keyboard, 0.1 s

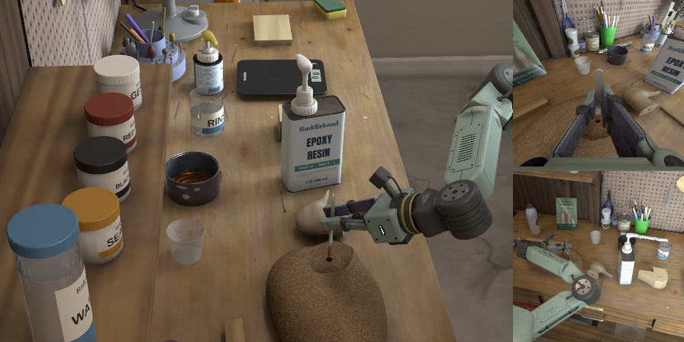R 128 926 1121, -74 48 47, 54 -1 84, 8. Base. Camera 1980, 0 59 81, 100 0 0

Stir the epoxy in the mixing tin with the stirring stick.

> a1 r7 w2 x8
